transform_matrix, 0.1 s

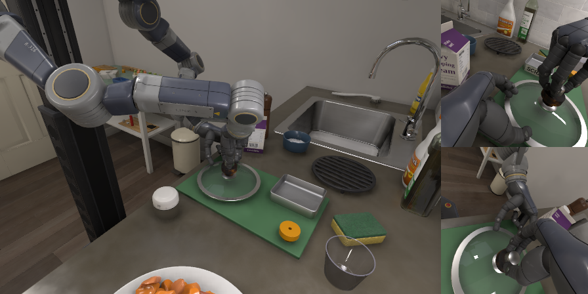R 515 88 86, 0 1 -100, -64 77 0, 17, tips 15 29 124, 24 60 125, 6 63 125, -10 43 56, -22 42 51. L 464 142 37, 57 -55 -61, -74 -67 -8, 62, tips 19 -10 124, 23 -86 125, 9 -87 125, -10 -41 64, -21 -39 58. Base. Camera 806 -384 461, -48 71 -52, 82 57 2
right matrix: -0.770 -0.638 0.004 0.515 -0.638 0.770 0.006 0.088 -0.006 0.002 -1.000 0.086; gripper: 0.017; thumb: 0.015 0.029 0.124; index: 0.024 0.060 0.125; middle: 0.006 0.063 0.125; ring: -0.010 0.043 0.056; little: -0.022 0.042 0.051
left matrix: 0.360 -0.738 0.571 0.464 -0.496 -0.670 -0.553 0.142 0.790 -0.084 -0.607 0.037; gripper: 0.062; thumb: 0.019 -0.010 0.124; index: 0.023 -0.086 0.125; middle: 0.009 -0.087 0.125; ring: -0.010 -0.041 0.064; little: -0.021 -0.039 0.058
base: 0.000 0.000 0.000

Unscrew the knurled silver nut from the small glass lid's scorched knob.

right matrix: -0.772 -0.635 0.001 0.516 -0.635 0.772 0.002 0.088 -0.002 0.001 -1.000 0.086; gripper: 0.004; thumb: 0.015 0.030 0.124; index: 0.024 0.060 0.124; middle: 0.006 0.062 0.125; little: -0.021 0.041 0.051
left matrix: 0.373 -0.739 0.561 0.463 -0.496 -0.670 -0.553 0.142 0.784 -0.072 -0.616 0.030; gripper: 0.063; thumb: 0.015 -0.009 0.124; index: 0.023 -0.085 0.125; middle: 0.006 -0.086 0.126; ring: -0.010 -0.041 0.063
